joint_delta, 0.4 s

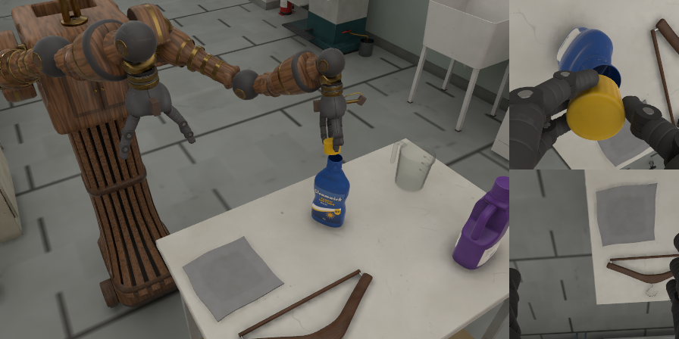R joints 107 -22 9 7 -115 -66, 678 25 492, 0 0 -100, 0 100 0, 126, tips 0 -75 145, 23 74 147, 0 74 147, -23 74 147. L joints 61 34 60 26 -110 136, 688 537 306, 25 -3 -97, 86 -46 24, 41, tips 0 32 144, 23 -6 146, 0 -27 147, -23 -22 147. Torso joints 831. Camera 1461 -160 1049, -67 37 -64, 50 87 -2

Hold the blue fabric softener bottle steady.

R504501492502504500500 L542472415439521470485t500477493i500505498m500516495r500516495
